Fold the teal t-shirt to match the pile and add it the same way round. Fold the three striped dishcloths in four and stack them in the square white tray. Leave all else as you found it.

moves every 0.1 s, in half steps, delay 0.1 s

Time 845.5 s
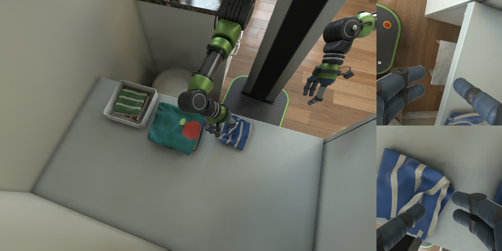C568 R524692322518598493402517497030t500476645i512523646m488523647e535622401 L610675347494596473482472406032t500525646i512476647m488476647e699617402

R521498511502512504500
R527498514504518506500
R533498518504522508500
R535498518505524510500
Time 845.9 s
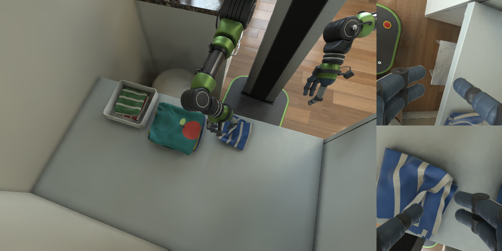C568 R526692323516599494401516502035t500473645i512526646m488526647e537623403 L610675347494596473482472406032t500525646i512476647m488476647e699617402

R537498520505524510500
R535498518505524510500t500499500i500501500m500501500
R535498518506526508500
R535500518506526508500i500501500
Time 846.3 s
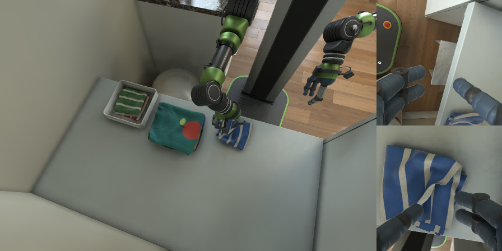C568 R531692326510599495402510515036t500473645i512526646m488526647e542626410 L610675347494596473482472406032t500525646i512476647m488476647e699617402

R539504520506526508500
R539510522504524508500
R539520522504524508500
R533526518504524508500
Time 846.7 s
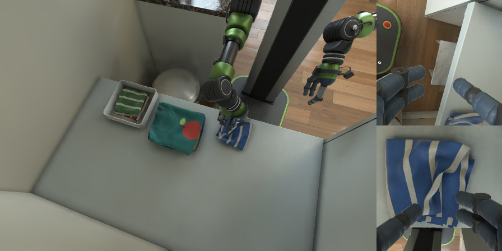C568 R537693328505600498404505529037t500472645i512527647m488527647e546628416 L610675347494596473482472406032t500525646i512476647m488476647e699617402

R525534515504520508500
R515538511502514506500
R508538508
R502532504500504502500
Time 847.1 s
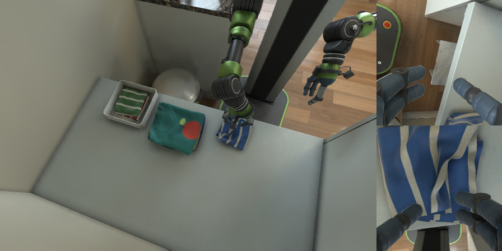C568 R541697331501600500408501539037t500472645i512527647m488527647e548629420 L610675347494596473482472406032t500525646i512476647m488476647e699617402

R498524502
R494516504
R488508507
R482504509
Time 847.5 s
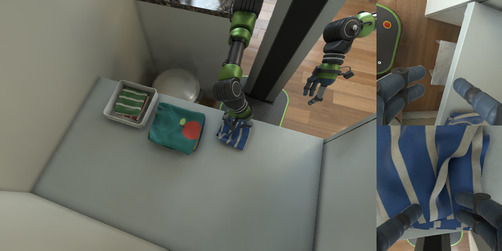C568 R541702331500600500409500541037t500472645i512527647m488527647e548629420 L610675347494596473482472406032t500525646i512476647m488476647e699617402

R479498509
R477494509m500499500
R475490509t500501500i500499500
R475486511t500501500i500499500
